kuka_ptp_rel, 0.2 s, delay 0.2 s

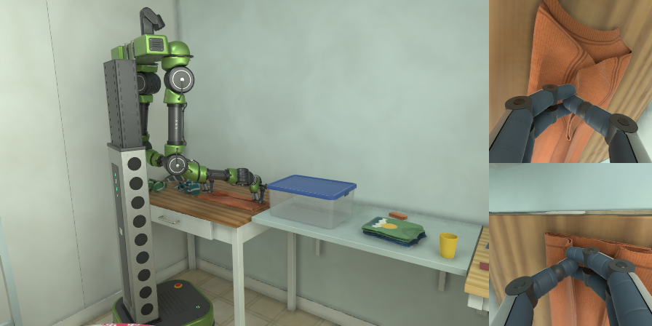R joints 11 -12 91 64 -32 104, 520 -225 815, 44 13 -89, -82 -33 -46, 0, tips 0 1 140, 12 3 144, -12 3 144. L joints -59 -18 99 -68 -80 -79, 366 62 831, 45 12 -89, 78 43 45, 0, tips 0 0 140, 12 -3 143, -12 -3 143. Torso joints 713. Base. Camera -574 -1734 1400, 54 82 -20, 83 -55 -2

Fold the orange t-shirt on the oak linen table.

R: PTP_REL {A1 0.09, A2 0.02, A3 -0.31, A4 0.47, A5 0.00, A6 -0.58}
L: PTP_REL {A1 -0.19, A2 0.28, A3 -0.73, A4 -0.28, A5 -0.11, A6 0.20}
